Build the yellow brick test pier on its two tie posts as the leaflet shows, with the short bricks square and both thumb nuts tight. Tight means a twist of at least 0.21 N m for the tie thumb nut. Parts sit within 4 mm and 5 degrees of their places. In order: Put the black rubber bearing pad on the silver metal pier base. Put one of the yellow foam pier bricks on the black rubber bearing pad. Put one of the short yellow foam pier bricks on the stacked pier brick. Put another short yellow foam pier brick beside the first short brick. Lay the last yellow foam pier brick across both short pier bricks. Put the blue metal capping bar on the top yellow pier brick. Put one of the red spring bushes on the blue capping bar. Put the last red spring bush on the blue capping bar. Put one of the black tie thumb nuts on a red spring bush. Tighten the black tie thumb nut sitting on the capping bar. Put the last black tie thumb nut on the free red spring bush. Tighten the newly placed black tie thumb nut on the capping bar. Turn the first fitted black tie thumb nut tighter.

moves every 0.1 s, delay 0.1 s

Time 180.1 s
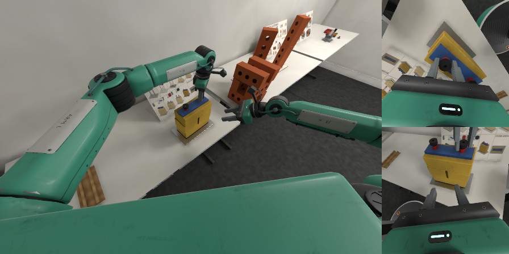C554 R538617353426559531539500592047e649566279 L511615385500600500460501408031e439559325

L498500501501557500500
L499500501501558500500
L500500499500558500500
L500499499500557500500e503503499
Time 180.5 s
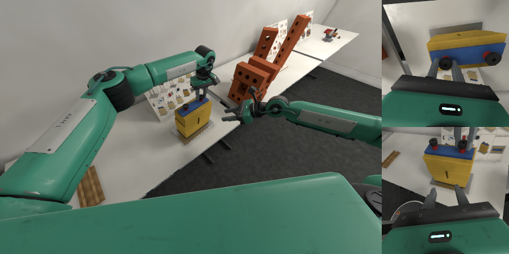C554 R538617353426559531538500592047e650566279 L511615385500600501405500469031e439558325

L499499498500557500500
L499499498500553500500
L499499498500533499500
L498499499500513499500
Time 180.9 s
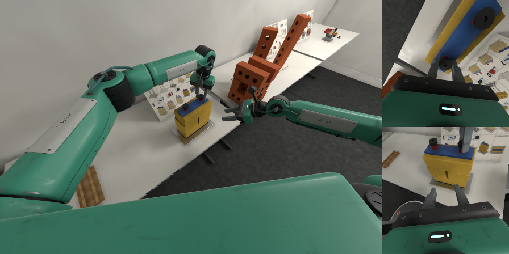C554 R538616353426559531539500592047e650566279 L511615385500600500410500544031e439558325

L498499499
hold
L498499499501500500530
hold
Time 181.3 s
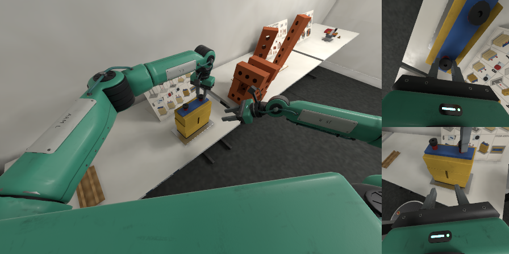C554 R538616353426559531539500592047e650566279 L511615385501600500413501549030e438558325

hold
hold
L500497498
L500487498
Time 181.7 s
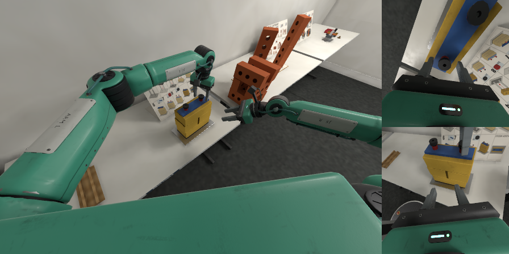C554 R538616353426559531538500592047e650566279 L511615385501600501413500549060e438558325

L497475498500499500500
L488466497500496500500
L477464495500493500500
L465464495500490500500
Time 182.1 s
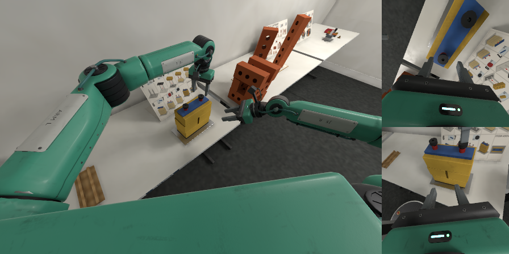C554 R538616353425559531538500592047e649566279 L508604384501600501411500545060e436554325

L458466493499487500500
L458468493499487500500
L462471493500488500500
L471478495500491500500
